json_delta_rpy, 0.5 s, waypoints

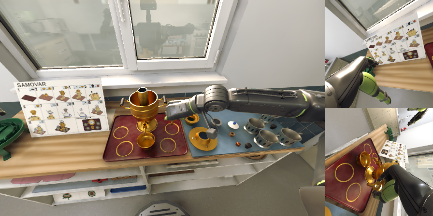R 444 -91 165, 53 -1 -85, 1 100 -1, 16, tips 15 24 125, 15 65 125, 6 46 63, -10 43 56, -22 42 51. L 342 440 305, -1 0 -100, -88 -48 1, 96, tips 15 12 123, 21 -106 124, 4 -106 125, -13 -107 122, -28 -104 102. Base. Head -6 42. Camera 104 -7 544, 74 -7 -67, -10 -100 0

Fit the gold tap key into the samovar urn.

{"right": {"position": {"x": 7.0, "y": 123.6, "z": 26.1}, "rotation": {"roll": 0.6, "pitch": 1.0, "yaw": 0.3}, "grip": 0.01, "thumb": {"thumb_x": 1.2, "thumb_y": 15.5, "thumb_z": -4.2}, "index": {"index_x": 1.5, "index_y": -14.3, "index_z": -4.1}, "middle": {"middle_x": 0.0, "middle_y": 0.0, "middle_z": -0.1}, "ring": {"ring_x": -0.3, "ring_y": -0.5, "ring_z": -0.5}, "little": {"little_x": 0.4, "little_y": 0.1, "little_z": 0.0}}, "left": {"position": {"x": -0.1, "y": -0.2, "z": 0.0}, "rotation": {"roll": -0.1, "pitch": 0.0, "yaw": 0.0}}, "base": {"forward": 0.1, "left": 0.1, "turn_left": 0.0}}
